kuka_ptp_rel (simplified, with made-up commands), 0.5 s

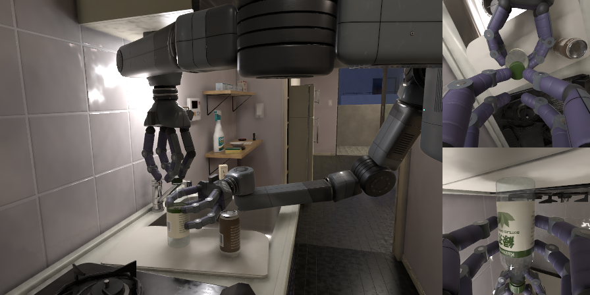R joints 15 15 -25 76 -75 46 0, 696 69 92, 40 91 -13, -92 40 0, 50, tips 22 -34 175, 22 35 175, -22 35 176, -22 -34 175. L joints 90 29 -87 67 -91 93 -161, 705 92 205, 0 0 -100, -95 32 0, 15, tips 22 18 176, 22 -16 174, -22 -18 175, -22 18 175. Torso joints 587. Camera 352 718 376, 32 -93 -15, -95 -32 -3

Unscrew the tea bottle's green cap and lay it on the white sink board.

R: PTP_REL {A1 0.07, A2 -0.03, A3 -0.01, A4 -0.11, A5 0.02, A6 0.03, A7 0.00}
R: GRIP(34.8)
L: PTP_REL {A1 -0.49, A2 -0.02, A3 -0.15, A4 -0.11, A5 -0.17, A6 -0.56, A7 -0.09}
L: GRIP(16.9)
L: SET_thumb({thumb_x 0.0, thumb_y -0.4, thumb_z -0.4})
L: SET_index({index_x 0.0, index_y -0.2, index_z 0.2})
L: SET_middle({middle_x 0.0, middle_y 1.8, middle_z 0.1})
L: SET_ring({ring_x 0.0, ring_y -1.3, ring_z 0.4})
